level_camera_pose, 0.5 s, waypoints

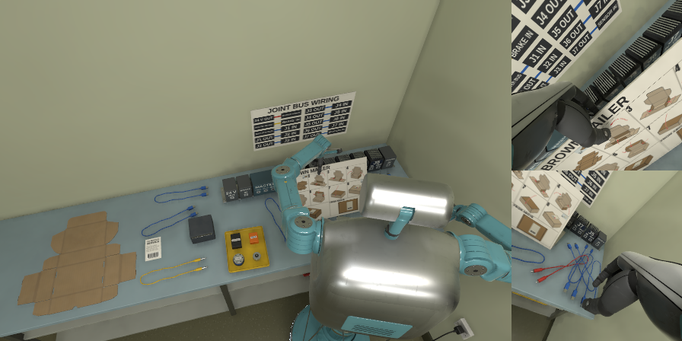R 719 1238 712, -4 100 0, 1 0 100, 16, tips 15 25 125, 15 69 125, 6 43 75. L 244 1246 1004, 7 94 -34, 19 -35 -92, 16, tips 15 -25 124, 16 -68 125, 6 -44 74. Base. Camera 1492, -4 78 63, 100 5 0
R680810428496600500501500600016t500500500i500500500m500500500 L561812501507594466519465408016t500500500i500500500m500500500 B500500500

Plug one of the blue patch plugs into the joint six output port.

R680810428496600500501500600015m501500500 L561812501507594466519465408007t500494500i500506500
